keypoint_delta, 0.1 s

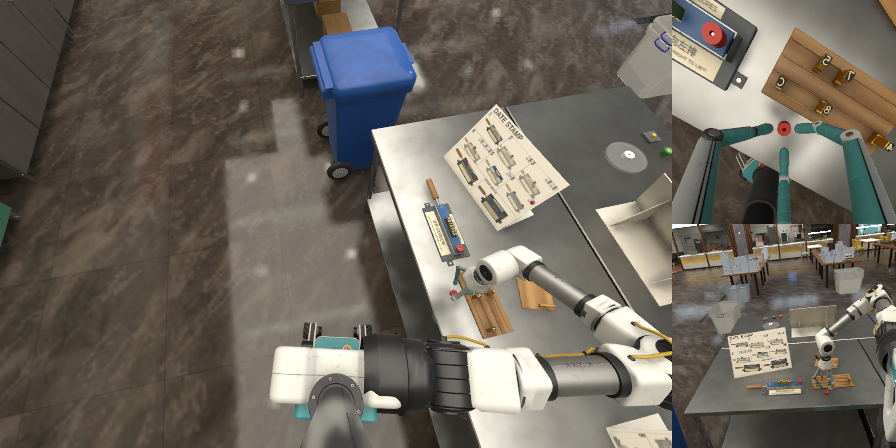R 445 1092 240, 1 100 1, 24 1 -97, 38, tips 0 -25 199, 21 13 199, -22 13 200. Base. Camera 1997, -1 91 42, 100 1 0

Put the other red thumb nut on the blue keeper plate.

R500508500496501498502500499t500500500i499500500m500500500 B500500500
